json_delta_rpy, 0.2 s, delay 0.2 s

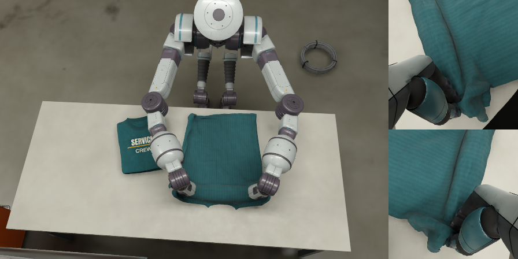R 949 -160 903, -11 -56 -82, 17 81 -57, 0, tips 21 47 154, 28 66 155, 6 64 154. L 941 289 903, -13 56 -82, -17 80 57, 0, tips 22 -47 154, 31 -65 156, 6 -62 153. Base. Camera 1399 15 2638, -41 -6 -91, -8 100 -3

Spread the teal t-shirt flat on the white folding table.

{"right": {"position": {"x": 1.2, "y": 13.6, "z": -14.3}, "rotation": {"roll": 1.7, "pitch": -0.1, "yaw": -0.8}}, "left": {"position": {"x": 1.4, "y": -2.1, "z": -14.8}, "rotation": {"roll": -1.9, "pitch": -0.6, "yaw": 0.9}}}
